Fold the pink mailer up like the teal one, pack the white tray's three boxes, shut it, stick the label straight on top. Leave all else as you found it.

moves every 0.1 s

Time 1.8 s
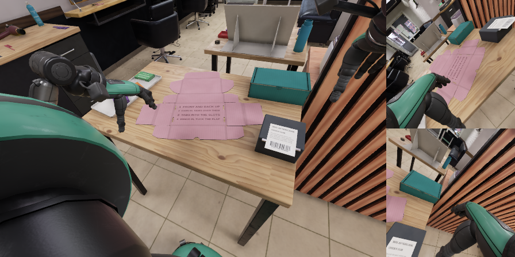C547 R581562338500600499561500579096t515488623i521606624m504606625r487607622l472604602e597542244 L454581340500600499438500422096t515512623i521394624m504394625r487393622l472396602e406586267 E539542

hold
Lm500502500
Li498500500m500519499r500511501l500502501
Li496500500m500544485r500542494l502524507
Li495500500m502554462r502563467l506554496
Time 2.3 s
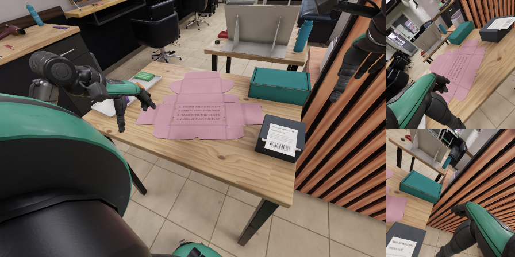C547 R581562338500600499561500579096t515488623i521606624m504606625r487607622l472604602e597542244 L454581340500600499438500422085t515512623i518395624m504430616r487425619l473413608e406586267 E539542

Lm502539457r503549448l507560468
Li498500500m502516471r502521458l505536455
Ll501510466
Lm500501494
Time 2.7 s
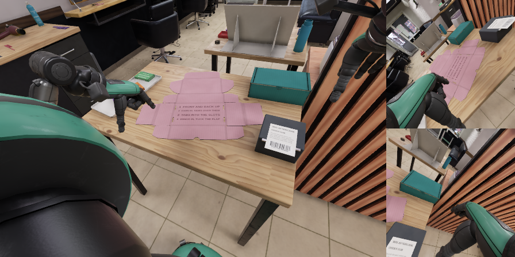C547 R581562338500600499561500579096t515488623i521606624m504606625r487607622l472604602e597542244 L454581340500600499438500422072t515512623i515395624m506456579r490461570l478462564e406586267 E539542

Lm500500495r500500498l500498495
Rm500498500 Lr500500498l500499497
Ri498500500m500481499r500489501l500498501 Lr500500498l501500498
Ri496500500m500456485r500458494l502476507 Lr500500498
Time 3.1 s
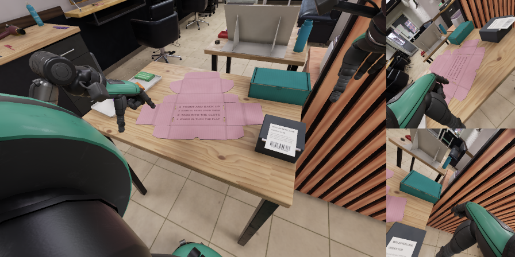C547 R581562338500600499561500579096t515488623i520606624m504593625r487598623l472602604e597542244 L454581340500600499438500422072t515512623i515394624m506456574r490461568l479461560e406586267 E539542

Ri495500500m502446462r502437467l506446496
Rm502461457r503451448l507440468
Ri498500500m502484471r502479458l505464455 Lr500499499
Rl501490466
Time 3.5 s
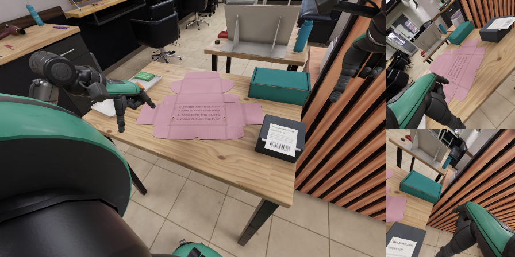C547 R581562338500600499561500579072t515488623i516605624m506544580r490539572l479538569e597542244 L454581340500600499438500422072t515512623i515394624m506456574r490460567l479461560e406586267 E539542

Rm500499494l500501485
Rm500500495r500500498
Rr500500498l500501497 B500502504
Rr500500498 B501507515
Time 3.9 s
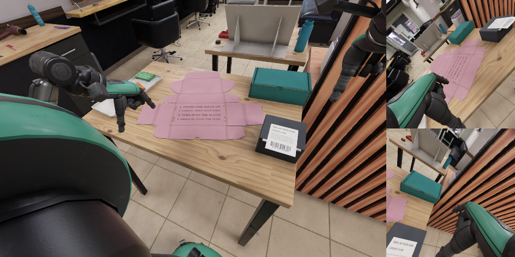C547 R581562338500600500561500579072t515488623i515606624m506544574r490539569l478539560e597542244 L454581340500600499438500422072t515512623i515394624m506456574r490460566l479461560e406586267 E539542

Rr500500498 B503514530
Rl501500500 B504522544
Rr500501499 B505528556
Rr500501499 B505533565
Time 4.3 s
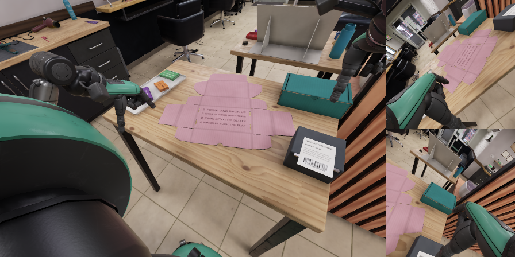C547 R581562338500600500561501579072t515488623i515606624m506544574r490540567l479539560e599542240 L454581340500600499438500422072t515512623i515394624m506456574r490460566l479461560e408586267 E539542

B505535572
B504537575
B504536575
B505535572
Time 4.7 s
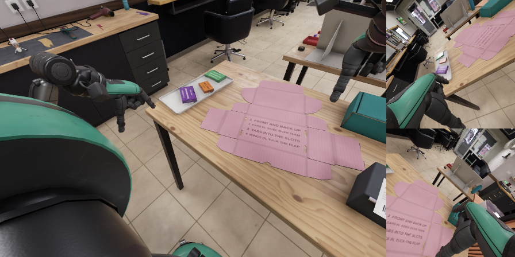C547 R581562338500600499561501579072t515488623i515606624m506544574r490540567l479539560e599542240 L454581340500600499438500422072t515512623i515394624m506456574r490460566l479461560e409586267 E539542

B505532565
L501499499 B504527555
B503521543
B502514529
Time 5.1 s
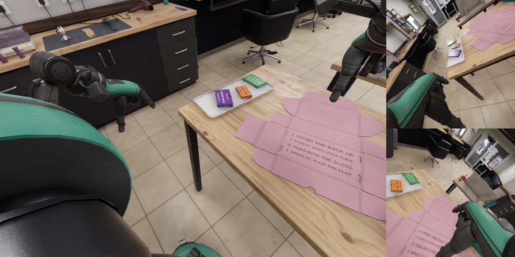C547 R581562338500600499561501579072t515488623i515606624m506544574r490540567l479539560e599541242 L454581340501600499438500422072t515512623i515394624m506456574r490460566l479461560e408586266 E539542

B501506514
hold
hold
hold
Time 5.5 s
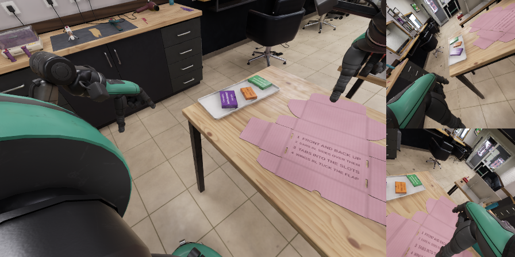C547 R581562338500600499561500579072t515488623i515606624m506544574r490540567l479539560e597542244 L454581340500600499438500422072t515512623i515394624m506456574r490460566l479461560e406586267 E539542

hold
hold
hold
hold
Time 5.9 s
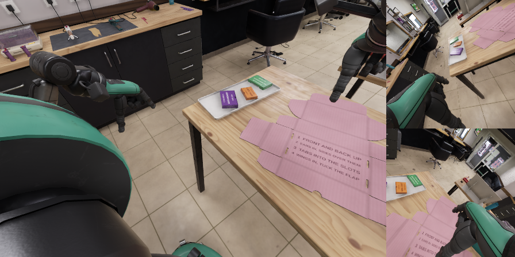C547 R581562338500600499561500579072t515488623i515606624m506544574r490540567l479539560e597542244 L454581340500600499438500422072t515512623i515394624m506456574r490460566l479461560e406586267 E539542

hold
hold
hold
R500502500e498507502 L500502500
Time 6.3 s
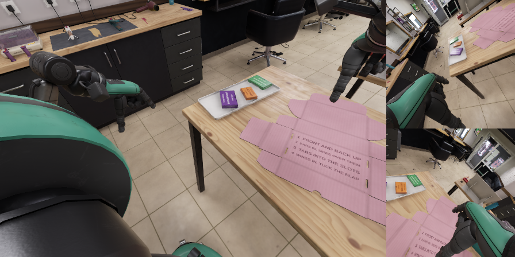C547 R581562338500600499561500579072t515488623i515606624m506544574r490540567l479539560e597542244 L454581340500600499438500422072t515512623i515394624m506456574r490460566l479461560e406586267 E539542

R500510500e494526506 L500508500e503509501
R500519501e490546510 L500517500e505519502
R501525501499500501500e489555513 L500523501499500500500e508528504
R501522500e488551513 L501523502499500501500e508528506
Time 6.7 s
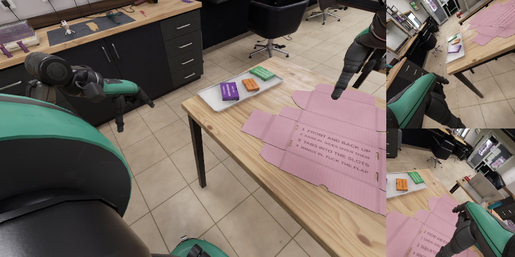C549 R579562336499600499561502579072t515488623i515606624m506544574r490540567l479539560e592550245 L452581338500600498438499422072t515512623i515394624m506456574r490460566l479461560e406585264 E539542

R500514499e486541511 L501518502499500501500e505520505
R499503498501500499500e485526509
Re490511505 L499501500
R499497499500500499500
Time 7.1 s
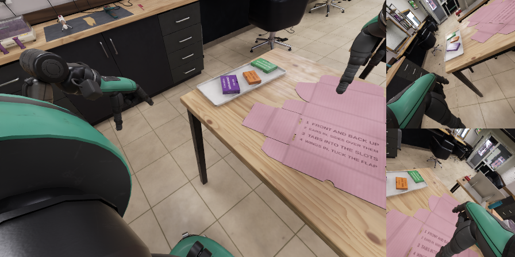C549 R578560334500600500561500579072t515488623i515606624m506544574r490540567l479539560e586558247 L451580337499600498438498421072t515512623i515394624m506456574r490460566l479461560e406587264 E539542

hold
hold
R500501500 E498500
E482497
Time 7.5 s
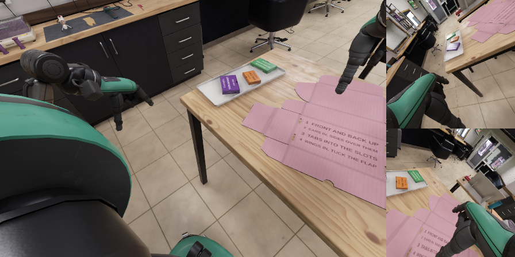C549 R577560335500600499560501580072t515488623i515606624m506544574r490540567l479539560e586558248 L450580337499600498438498421072t515512623i515394624m506456574r490460566l479461560e406587263 E538542

L500500499 E453492
E418485
E389480
E374478
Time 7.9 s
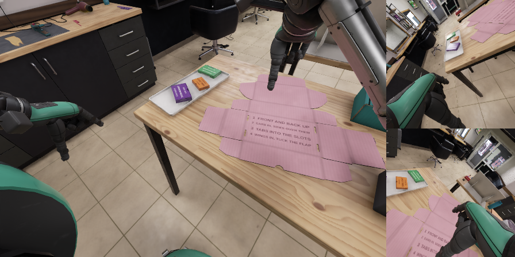C548 R539560353500600499531501595072t515488623i515606624m506544574r490540567l479539560e575558273 L418581313500600498468498405072t515512623i515394624m506456574r490460566l479461560e401587230 E519538

E377478
E398482
E432488
hold
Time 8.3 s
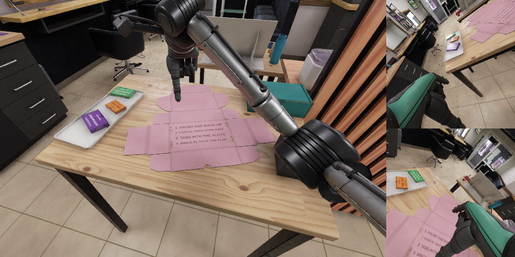C544 R487562357500600499491501600072t515488623i515606624m506544574r490540567l479539560e552559298 L392582273501600498508498400072t515512623i515394624m506456574r490460566l479461560e409588189 E496534

hold
hold
hold
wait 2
R511503497501496500500t500502500i500499500e519501500 L507500510500503500500t500498500i500501500
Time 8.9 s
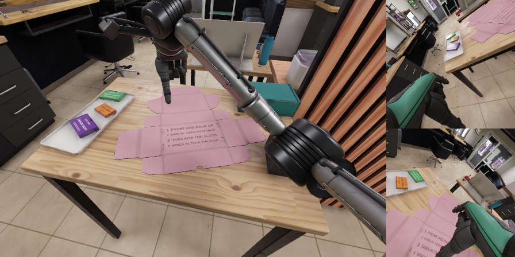C544 R483562356500600499488501599072t515488623i515606624m506544574r490540567l479539560e550560300 L391582270501600498511498401072t515512623i515394624m506456574r490460566l479461560e410588186 E494534

R524507494501491501500t500507502i500493502e536507498 L516501522500505500500t500493502i500507502
R537511492501486501500t500512501i500488501e547515492 L524501533500508500500t500488501i500512501
R543514491501483501500t500513500i500485497 L529501538501509500500t500487500i500515497
R547514489501482501500t500511496i500488494 L531501541501510500500t500489496i500512494
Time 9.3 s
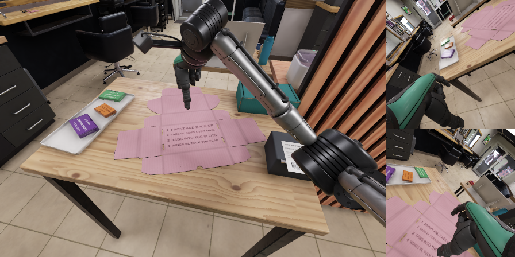C544 R496566353499600502470498595053t515500625i515592625m506544574r490540567l479539560e567565297 L399583282501600497500497400053t515500625i515408625m506456574r490460566l479461560e402586193 E494534

R548514488501481501500t500509491i500489486 L532502541501511500500t500491491i500511486
R548514488502481501500t500512484i500490486 L534501540501511499500t501488484i501511486
R547514489502481501500i500497492 L537501539501511499500t501490486i501510490
R548514489501481501500i500498496 L540501536501512499500t500489491i500503496
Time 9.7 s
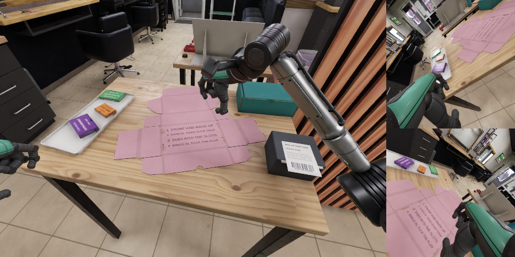C544 R516572349497600504445495584032t516515610i516578609m506544574r490540567l479539560e588571286 L413584298500600497485497401030t517485610i516424609m506456574r490460566l479461560e390579206 E494534

R548514489501482501500t499501499i500499499r500500499 L542502534502513499500t499497497i500502499
R548515488501482501500t500506500i501493498m500500498r500500497l500500498 L542502532502513499500t500496499i500503500e489486541
R546518488501482501500t500501500i500499500m501500500r500500499l500500499 L543502532501512499500i500505499m500500499r500500499l500500499e497494545
R540527490501484501500t501500498m500500501r500500501l500500501 L543501532501512499500t500499500i500502500m501500500l500499500e507503549
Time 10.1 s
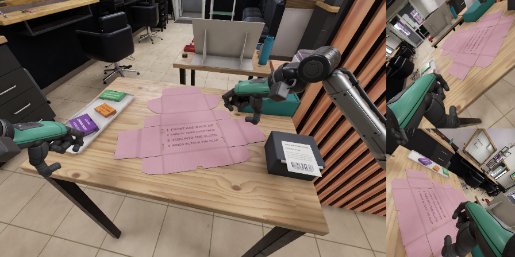C544 R535578344494600505425492566026t515519608i516574608m506544573r490540565l479539558e605572271 L430585312500600497467497405022t516479606i517428608m506456574r490460566l479461560e384572224 E494534

R531538493501488501500i500503500m500500501l500500501 L544501532502513499500t500498499i500503499m500500499e516510549
R518546496500493500500 L544502532502514499500t501493498i501508497m500500497r500500497l500499498e523514548
R507545499 L544502532501514499500t500501500i500499500m500500501r500500501l500501500
R501538500 L544502531501514499500t500502501r500500501l500501501
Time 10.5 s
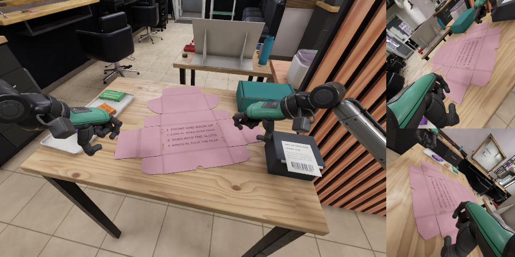C544 R544595342493600505418491557029t516517607i516577608m506544574r490540566l479539560e610575260 L447586325500600498450498413016t517475605i517433606m506456572r490460565l479461558e392577244 E494534

R499528499 L545501530502514499500t500503501m500500502
R500515499 L546501528502515499500
L547501527501515500500
L548502525501516500500
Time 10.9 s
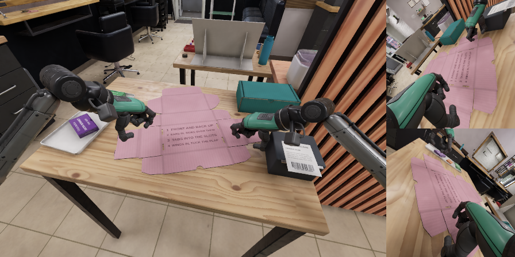C544 R544603342493600505418491557029t516517607i516577608m506544574r490540566l479539560e609577258 L465587337499600498433498425021t516478606i517428607m506456574r490460566l478461560e405577261 E494534

L550502523501516499500
L551503519502516499500
L550505516502516499500
L539516511501513499500
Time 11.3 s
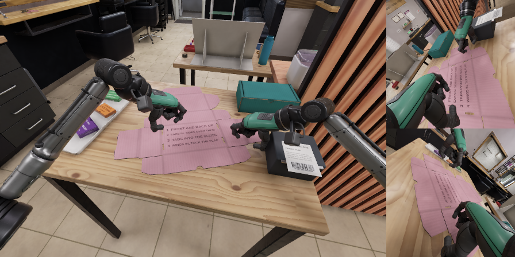C544 R544603342493600505418491557029t516517607i516577608m506544574r490540566l479539560e609577258 L485589346499600499418499442021t516478606i517428607m506456574r490460566l478461560e419575273 E494534

L526526507501509499500
L513529503
L504523501
L501513500
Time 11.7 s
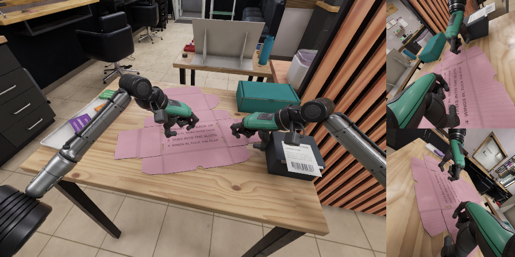C544 R544603342493600505418491557029t516517607i516577608m506544574r490540566l479539560e609577258 L492599348500600500414500449021t516478606i517428607m506456574r490460566l478461560e424578273 E494534

hold
hold
hold
hold
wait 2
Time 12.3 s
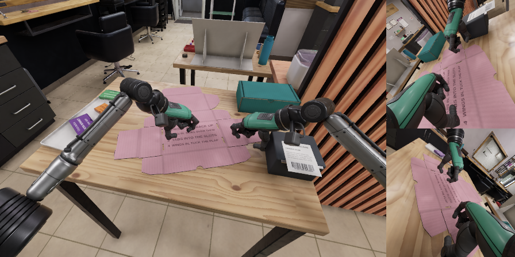C544 R544603342493600505418491557029t516517607i516577608m506544574r490540566l479539560e609577258 L492601348500600500414500449021t516478606i517428607m506456574r490460566l478461560e424578273 E494534

L498510500
R499501500500499500500 L497519500
R499508500 L498521500
R499514500 L499515500
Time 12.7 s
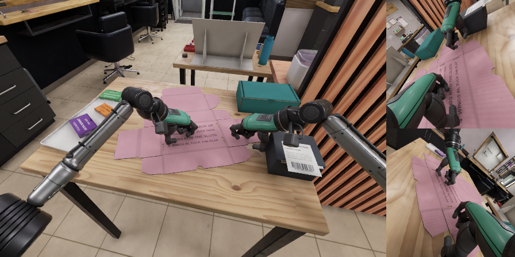C544 R544605342493600505418491556029t516517607i516577608m506544574r490540566l479539560e609577258 L491607348500600500414500449021t516478606i517428607m506456574r490460566l478461560e424580271 E494534

R499514499 L500514500
R497509499 L500516500
R494505499 L499517500499500501500i500500501
R491503500 Li500500501
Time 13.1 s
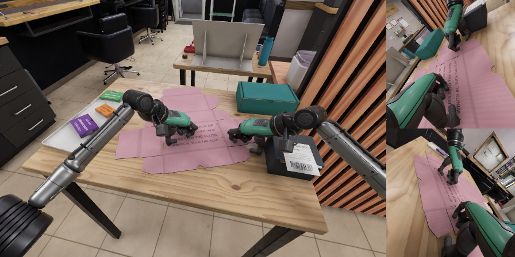C543 R542608342493600505418491556029t516517606i516577608m506544574r490540566l479539560e608579258 L491608350500600501414501449021t516478605i517427606m506456574r490460566l478461560e424581272 E494534

R491503501 Lt500499501i500502500m500500499r500500499l501500499
R494503501t501499500 Lt501496501i501505500m500500497r500500497l501500497
R495503501t502500500 L500516500t501495501i501506500
R496502502 Lm500500497r500500497l501500497
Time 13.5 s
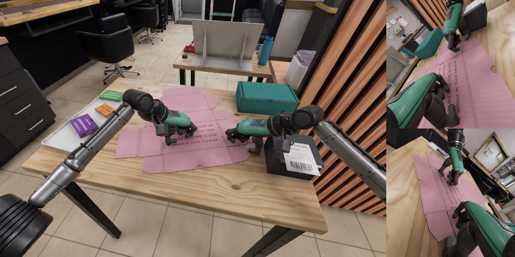C544 R541608342493600505418492556030t513516607i516577608m506544574r490540566l479539560e608579259 L491608349499600501414500449018t516477604i518432605m506456572r490460563l479461557e424581272 E494534

R496499502t504501500 Li500502501m500500497r500500497l501499497
R497495502 Lt501498501i499499501m500500497r500500497
R495488501 Lt501500502i499498502m500500497r500500497l500500498
R493482501t504502499 Li499497503m500500497r500499498l500499499
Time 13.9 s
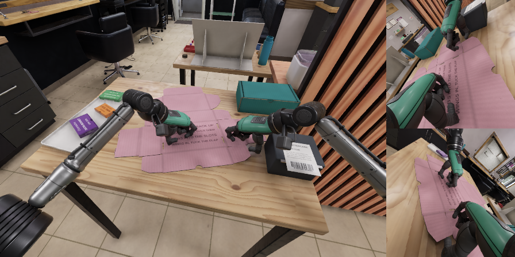C544 R540604342493600505418492556031t515515608i516577608m506544574r490540566l479539560e608578259 L491608349500600501414501449015t515474603i518433604m506456568r490460560l479460554e424581271 E494534

R488478500 Lt501502503i499496503m500500499r500498500l500499500
R482477499t504503498 Lt501503503m500500501r500499502l500500501
R477480498 Lm500500503l500501502
R474485498t504504498 Lm500500503r500500502l500501502
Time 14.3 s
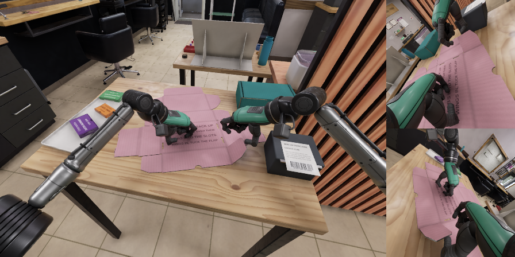C544 R534595341493600505418491556029t516517607i516577608m506544574r490540566l479539560e606577264 L491608350500600501414501449015t515475603i518433605m506456569r490459561l479460555e424581272 E494534

R473492498 Lm500500503r500500502l500500502
R474499498 Lt502503503i499495503r500500502l500500502
R475507498 Lm500500502
R476514498t500498500 Lr500500501
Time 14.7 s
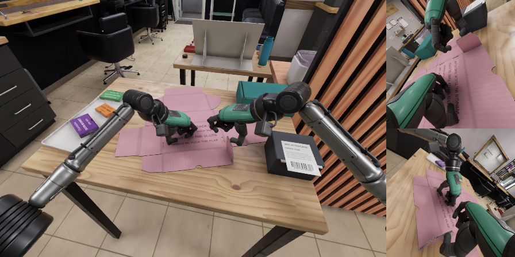C544 R524593339493600505418491556025t520521605i516577608m506544574r490540566l479539560e602579268 L491608350500600501414501449015t515474603i518433605m506456572r490459563l478461557e425581272 E494534

R476520498t498497501
R477520498t498496501 Lm500500501r500500501l501500501
R481519498t498497501
R486520499
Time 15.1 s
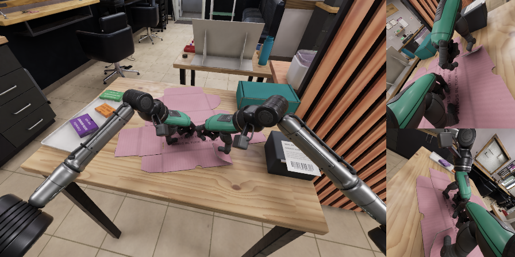C544 R515602337493600505418492556029t517516607i516577608m506544574r490540566l479539560e597583268 L492608349500600501414501449015t515475603i518433605m506456573r491459564l479461558e424581272 E494534

R491518500t499498500
R494514500t499499500
R497508501
hold
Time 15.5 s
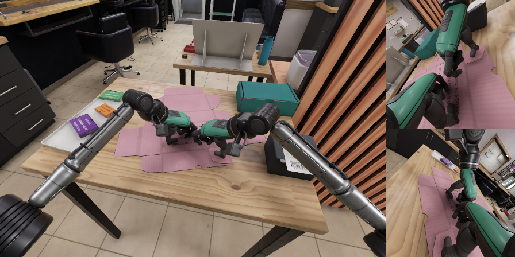C544 R513605337493600505418491556030t515516607i516577608m506544574r490540566l479539560e595585268 L491608349500600501414501449015t515475603i518433605m506456573r491459565l479461558e424581272 E494534

R502497503
R505488503
R512480505
R517478505t500500499
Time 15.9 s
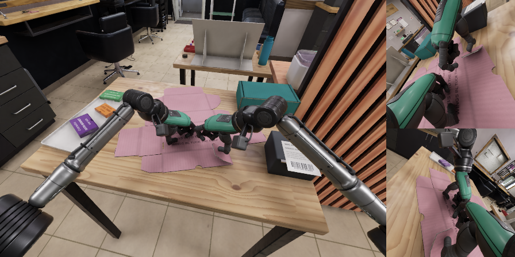C544 R516600337493600505418491556030t516516607i516577608m506544574r490540566l479539560e597583268 L492608349500600501414501449015t515475603i518433605m506456573r491459565l479461558e424581271 E494534

R522481505t500501500
R525483506
R524480506
R519478506t501502500i500497500
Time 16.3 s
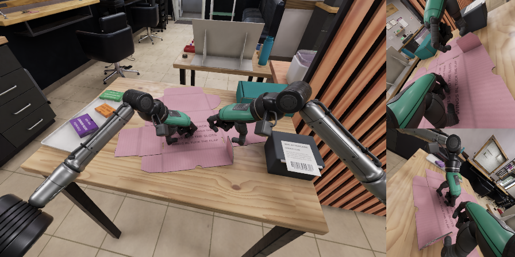C544 R526591339493600505418491556029t516517607i516577608m506544574r490540566l479539560e602579268 L491608349500600501414501449015t515475603i518433605m506456573r491459565l479461558e424581271 E494534

R512485504499495500500t501506500i500495500
R505495502497490499500i500495500
R502501501497486499500i501495500
R502502501496484499500i500495500
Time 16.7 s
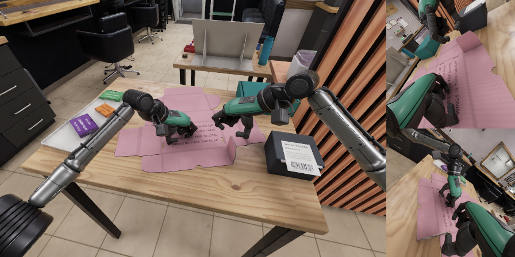C544 R528588339493600501410493543020t517522607i517571608m506544574r490540566l479539560e602576271 L491608349500600501414501449015t515475603i518433605m506456573r491459565l479461558e424581271 E494534

R503502500496482499500i500496500
R502502500496482499500t500497500i500499500
R502502501496482499500t500504498i501494498m500500499r500500498l500500499
R502502501496482498500t500502499i500499500m500499500r500500499l501500500
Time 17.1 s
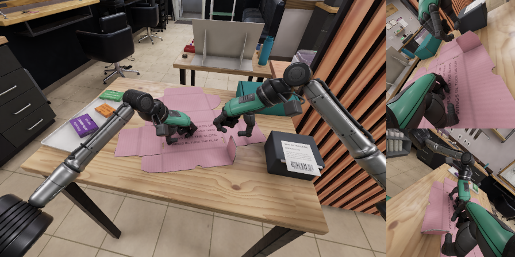C544 R529589338496600495402497519016t517524606i518566607m506544574r490540565l478539559e599574276 L491608349500600501414501449015t515475603i518433605m506456573r491459565l479461558e424581272 E494534

R503502500496482498500i500498500m500499500
R503502500496482498500t501506498i501495498m500500498r500501499l500500499
R502502501496483499500t501502500i500501500m500501500r500500501l500500501
R502502501496484499500r500500501l500500501
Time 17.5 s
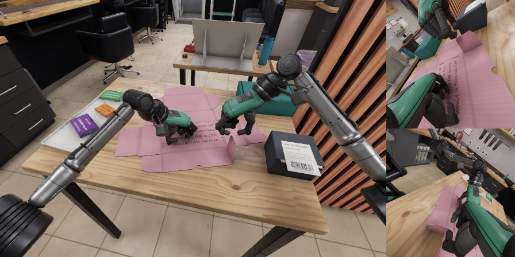C544 R530589337500599489400499493012t517528605i518565607m506544573r490540566l479539559e594572281 L491608349500600501414501449015t515475603i518433605m506456573r491459565l479461558e424581271 E494534

R501502500497487499500
R501502501498491499500t500499501
R501501501499495500500
R500501502499498500500
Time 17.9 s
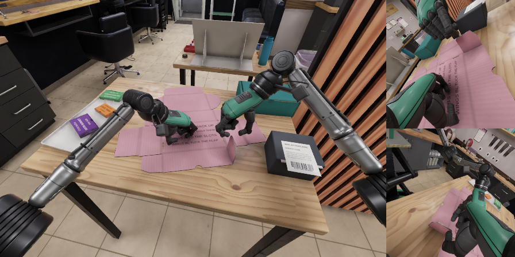C544 R531589337502599487402500481014t518526606i517567607m506544574r490540566l479539560e592571285 L491608349500600501414501449015t515475603i518433605m506456573r491459565l479461558e424581271 E494534

R500501502
hold
hold
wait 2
R501503503
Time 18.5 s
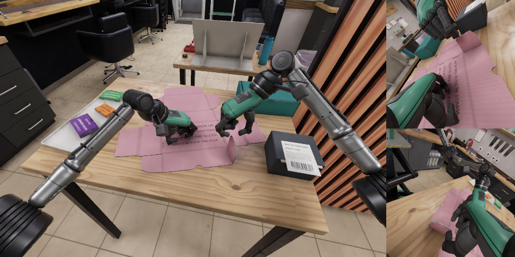C544 R531589337502599487402500482014t518526606i517567607m506544574r490540566l479539560e591571285 L491608349500600501414501449015t515475603i518433605m506456573r491459565l479461558e424581271 E494534

hold
R500502503
hold
R500501502
Rt500502500i500499500
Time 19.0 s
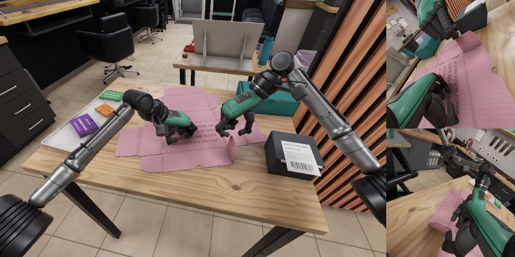C544 R531590337502599487402500482014t518526606i517567607m506544574r490540566l479539560e591571285 L491608349500600501414501449015t515475603i518433605m506456573r491459565l479461558e424581271 E494534

R500507501500501500500i500498500
R499514501500503500500t500501500i500499500
R500518501t500502500
R500516502t500506498i501494498m500500498r500500498l500500498
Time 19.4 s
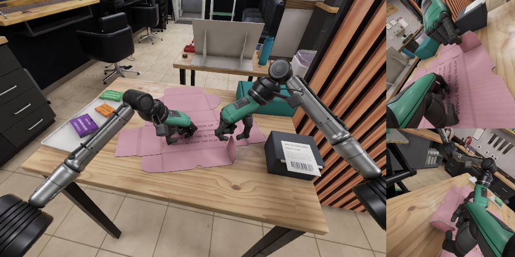C544 R531595337502599487401500484011t518529606i518566607m506544574r490540566l479539560e592573283 L491608349500600501414501449015t515475603i518433605m506456573r491459565l479461558e424581272 E494534

R500512502t500503500i500497500m500499500r499500500l500499500
R500507502t500503500i500496501m500500501r500500501
Ri500497501r500500501l500500501
Rt500502500i501496500
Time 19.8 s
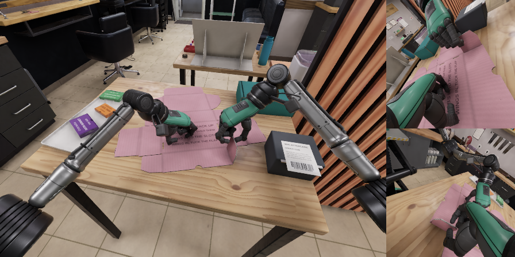C544 R531597337502599487401500484004t518533606i518560608m506544574r490540566l478539560e592574282 L491608349500600501414501449015t515475603i518433605m506456573r491459565l479461558e424581271 E494534

Rt500502500i501495500 Lt502504503i499495503r500501501
R500501501t500503500i501495500 L500513499m500500501l500500501
Rt500503500i500495500 L500512499t500507503i498491503
Rt500503500i500495500 L500509499t502505503i499495503m500500501
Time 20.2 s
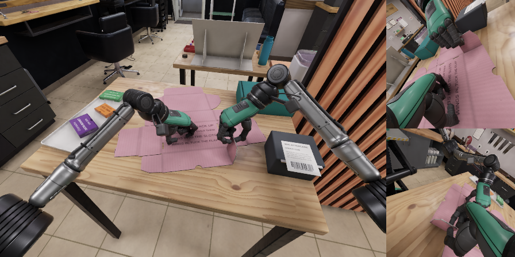C544 R531597337502599487401500484000t518536606i519554608m506544574r490540566l478539560e592574282 L492608349500600501414500449018t514476604i517430605m506457574r491460566l479461559e424580271 E494534

Rt500499500i500498500 L499506499t501510504i499490503
Rt501504497i501495497m500500498r500500498l501500498 L499501499t502511504i498490503
Rt501512493i502490492m500500497r500500497 L498501499t503512503i498490503
Rt502516490i503486489m500500497r500500497l501500497 L498502499t503509501i499493501
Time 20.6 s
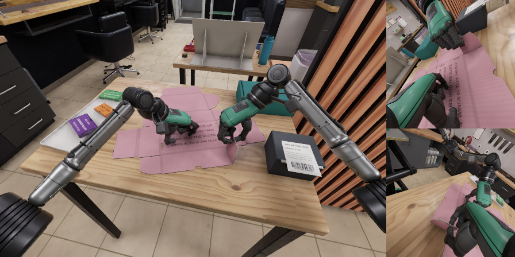C544 R531597337502599487401500484000t518538605i520553607m506544572r490540564l479539558e592574282 L492607348500600500414500449030t516484608i516420608m506457574r491460566l479461559e424580271 E494534

Rt501510494i502490493m500500497r500500497 Lt501507501
Rt501508495m500500497r500500497l501501497 Lt499498500i501505499m500500499
Rt501510494i502488492m500500497r500500497 Lt499493499i502512497m500500497r500500497l500500497
R501500501500498500500t502513492i503486490m500500497r500500497l500500498 L494500497500499500500t499488498i502515496
